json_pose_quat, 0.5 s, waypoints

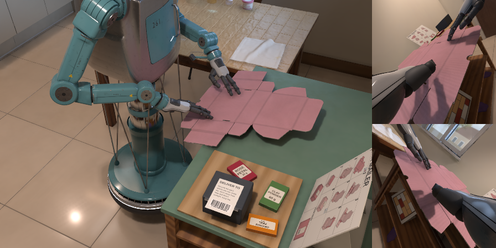R 283 -124 764, 18 10 -98, 87 45 20, 42, tips 57 91 68, 27 144 96, 3 152 104. L 327 136 765, 17 -11 -98, -83 53 -20, 44, tips 57 -92 69, 31 -143 98, 4 -158 95. Base. Camera 832 -1138 1780, -36 66 -66, 89 46 -2
{"right": {"position": [0.283, -0.124, 0.764], "rotation": [0.050, 0.517, 0.850, 0.087], "gripper": 0.042, "thumb": [0.057, 0.091, 0.068], "index": [0.027, 0.144, 0.096], "middle": [0.003, 0.152, 0.104]}, "left": {"position": [0.327, 0.136, 0.765], "rotation": [0.050, -0.479, 0.872, -0.089], "gripper": 0.044, "thumb": [0.057, -0.092, 0.069], "index": [0.031, -0.143, 0.098], "middle": [0.004, -0.158, 0.095]}, "base": [0.000, 0.000, 0.000]}

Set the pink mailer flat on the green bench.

{"right": {"position": [0.244, -0.137, 0.761], "rotation": [0.045, 0.537, 0.839, 0.072], "thumb": [0.056, 0.091, 0.068], "index": [0.026, 0.143, 0.097], "middle": [0.004, 0.154, 0.102]}, "left": {"position": [0.308, 0.119, 0.761], "rotation": [0.041, -0.456, 0.886, -0.078], "gripper": 0.040, "thumb": [0.059, -0.092, 0.069], "index": [0.025, -0.144, 0.095], "middle": [0.001, -0.149, 0.106]}}
